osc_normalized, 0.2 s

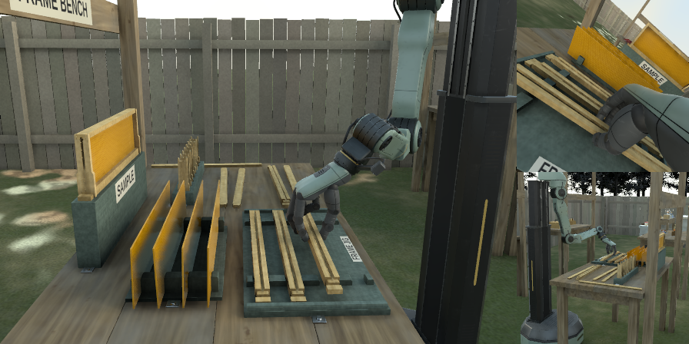R 453 365 44, 2 1 -100, 100 -7 2, 22, tips 20 36 149, 30 76 150, 8 77 149, -14 51 68. Base. Camera 680 1304 440, -10 -96 -26, -99 10 0

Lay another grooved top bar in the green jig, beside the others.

[0.004, 0.004, -0.061, 0.000, 0.000, 0.000, 0.88, 0.000, 0.000, 0.000, 0.000, 0.000, 0.000, 0.000, 0.000, 0.000, 0.000, 0.000, 0.000, 0.000, 0.000, 0.000]
